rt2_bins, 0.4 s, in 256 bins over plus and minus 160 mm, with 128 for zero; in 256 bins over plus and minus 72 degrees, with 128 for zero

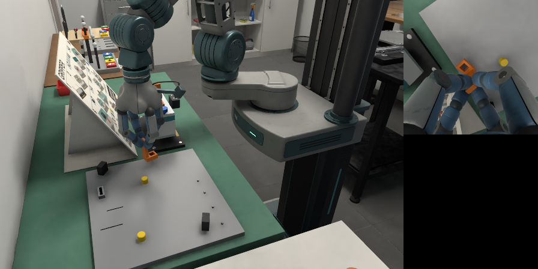R 477 74 941, 1 1 -100, 96 27 1, 2, tips 0 -9 157, 15 0 157, 0 11 157, -15 0 157. Base. Camera 576 738 1359, -30 -79 -53, -93 36 -1

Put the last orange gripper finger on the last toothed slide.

0 137 94 184 128 128 137 255 128 128 128 128 128 128 128 128 128 128 128 128 128 128 128
